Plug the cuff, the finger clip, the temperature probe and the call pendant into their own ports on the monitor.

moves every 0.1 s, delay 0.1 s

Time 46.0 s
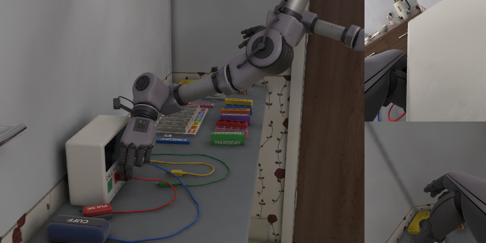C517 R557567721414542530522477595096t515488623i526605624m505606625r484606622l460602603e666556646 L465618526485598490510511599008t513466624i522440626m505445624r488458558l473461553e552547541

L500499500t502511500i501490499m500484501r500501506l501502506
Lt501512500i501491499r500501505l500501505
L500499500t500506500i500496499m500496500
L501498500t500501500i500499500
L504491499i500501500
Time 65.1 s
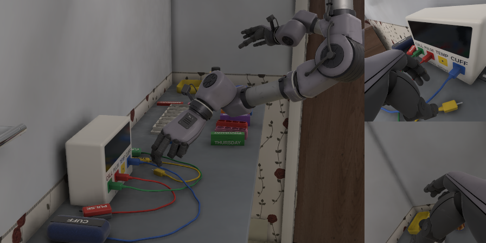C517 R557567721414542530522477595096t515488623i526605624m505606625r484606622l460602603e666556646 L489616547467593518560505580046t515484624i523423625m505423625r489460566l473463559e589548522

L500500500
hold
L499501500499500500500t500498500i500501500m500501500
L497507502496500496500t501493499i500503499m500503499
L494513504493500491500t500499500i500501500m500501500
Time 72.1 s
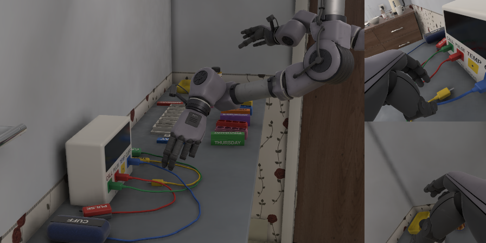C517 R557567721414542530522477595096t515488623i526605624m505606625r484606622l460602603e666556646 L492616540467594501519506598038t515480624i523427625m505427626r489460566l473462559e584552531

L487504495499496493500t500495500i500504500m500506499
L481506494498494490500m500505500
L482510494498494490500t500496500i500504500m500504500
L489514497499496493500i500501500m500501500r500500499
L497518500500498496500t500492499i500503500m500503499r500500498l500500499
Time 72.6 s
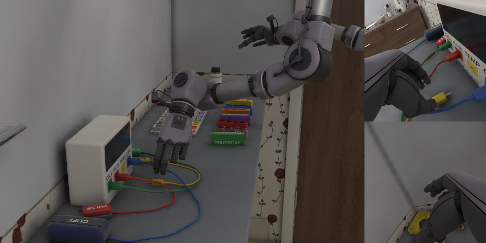C517 R557567721414542530522477595096t515488623i526605624m505606625r484606622l460602603e666556646 L485619537480598497512505599028t515475624i522431625m505432625r489460566l473462559e573552535

L503518502500499498500t500499500i500501500m500501500r500501500l500500501
L504515503t500495499i500503500m500503500r500501500l500500499
L502511502t500503501i500500501m500499501r500500501l500500501
L501509501
Li500499500
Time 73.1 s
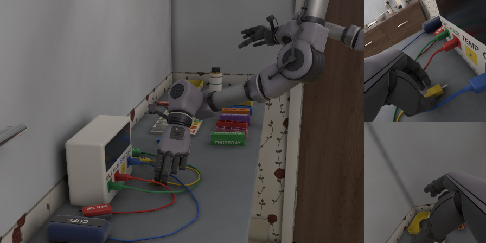C517 R557567721414542530522477595096t515488623i526605624m505606625r484606622l460602603e666556646 L486627538482598497510505599023t515471624i522433626m505434625r489460566l473462560e570553540

L500502500
Lt500501500
Ll500500499
Lt500497500i500502500m500502500
Lt500494500i500505500m500506500
L500500499
Lt500494500i500505500m500506500
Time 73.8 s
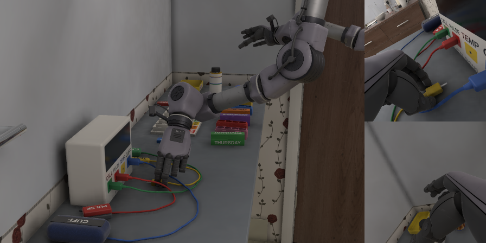C517 R557567721414542530522477595096t515488623i526605624m505606625r484606622l460602603e666556646 L486628538482598497510505599018t515469625i522436625m505437626r489460566l473462559e570553541

Lt500495500i500505500m500506500
Lt500499500i500501500m500506500
Lt500500499m500506499
Lt500491497i500506498m500504498
Lt502475491i499513496m500510494r500500497l500500498
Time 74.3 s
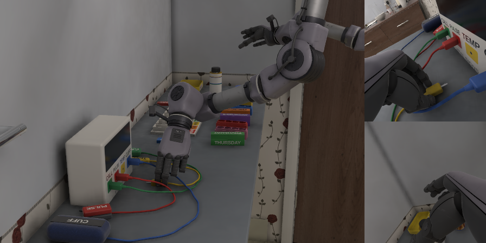C517 R557567721414542530522477595096t515488623i526605624m505606625r484606622l460602603e666556646 L486628538482598497510505599011t515468625i522439625m505444626r489460566l473462559e570553540

Lt504463483i498519493m500515491
Lt505460479i498521491m500518489r500500497l500500497
Lt506461480r500500497
Lr500500497l500500498
Lr500500497l500500498
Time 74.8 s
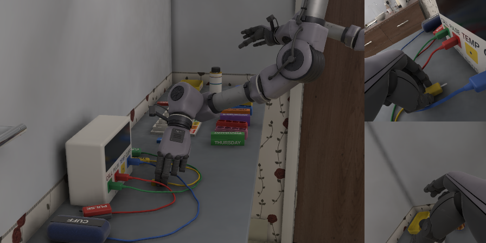C517 R557567721414542530522477595096t515488623i526605624m505606625r484606622l460602603e666556646 L486628538482598497510505599008t514465624i522440626m505444625r489460562l473462556e570553541

Lt506461480m500518490r500500497l500500498
hold
Lr500499497l500499498
L500499500
L499492500
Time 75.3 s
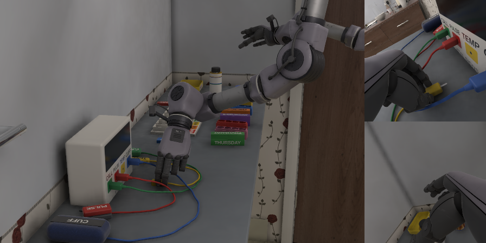C517 R557567721414542530522477595096t515488623i526605624m505606625r484606622l460602603e666556646 L486628538482598497510505599008t514465624i522440626m505444625r488459557l473462553e570553541

L498484499500501500500r500498499l500499499
L495478496500503499500
L492476494499504497500
L487483495i498522491l500499499
L485493498500502499500
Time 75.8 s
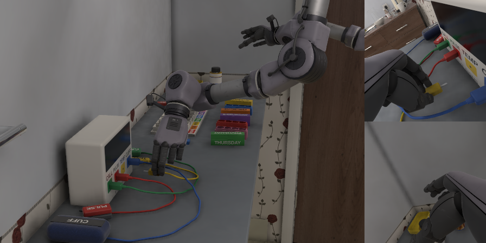C517 R557567721414542530522477595096t515488623i526605624m505606625r484606622l460602603e666556646 L483618536485599497515506599008t514465624i522440626m505444625r488457556l472460551e569552535

L490499499
hold
hold
hold
L492500502
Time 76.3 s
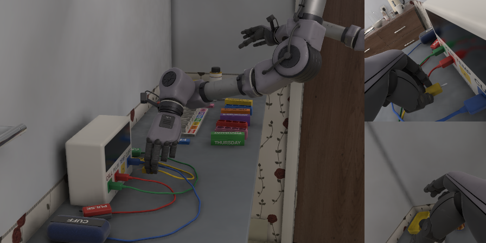C517 R557567721414542530522477595096t515488623i526605624m505606625r484606622l460602603e666556646 L480618536485599497516505599008t514465624i522440626m505444625r488457556l472460551e567551536

L484500504500500499500
L480500505
L482500504
L488500502
L492500501
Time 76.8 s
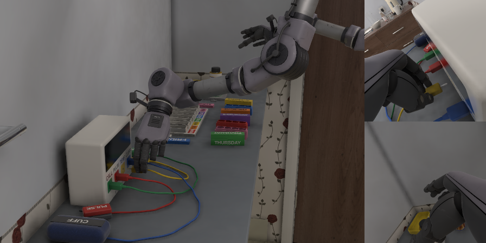C517 R557567721414542530522477595096t515488623i526605624m505606625r484606622l460602603e666556646 L473618537486599497516505599008t514465624i522440626m505444625r488457556l472460551e561551540

L494500501
L496500500
L495499501
L494498502
L494498503
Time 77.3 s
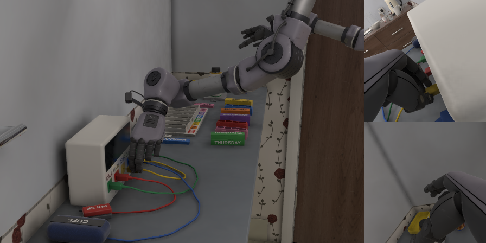C517 R557567721414542530522477595096t515488623i526605624m505606625r484606622l460602603e666556646 L470618538486599497516505599008t514465624i522439626m505444625r488457556l472460551e557550542

L494498504
L494498504
L496498503
L497498502500501501500
hold
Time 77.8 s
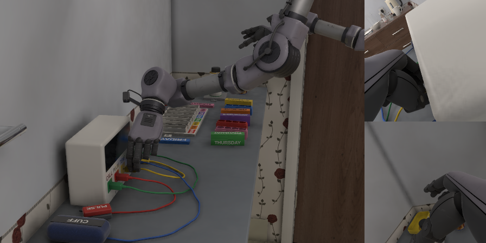C517 R557567721414542530522477595096t515488623i526605624m505606625r484606622l460602603e666556646 L469618538486599497515505599008t514464624i522439626m505444625r488457556l472460551e556550544

hold
L494498504
L491498505
L488496506
L486495507
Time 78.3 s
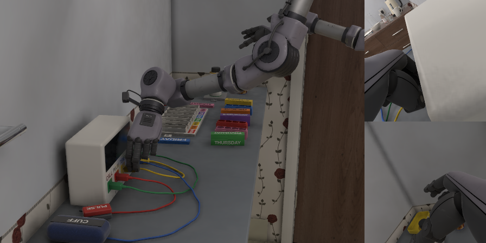C517 R558567721414542530522477595096t515488623i526605624m505606625r484606622l460602603e666556646 L469618538487599496516506599008t514464624i522439626m505444625r488457556l472460551e555550545

L484493508
L483493509
hold
L485494507
L489496505
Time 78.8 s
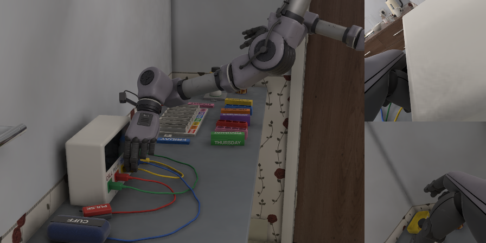C517 R558567720414542530522477595096t515488623i526605624m505606625r484606622l460602603e666556646 L468618538488599495515506599008t513464624i522439626m505444625r488457556l472460551e553549546

L494497503
L499499501
L502501499
L503501499
L502501500
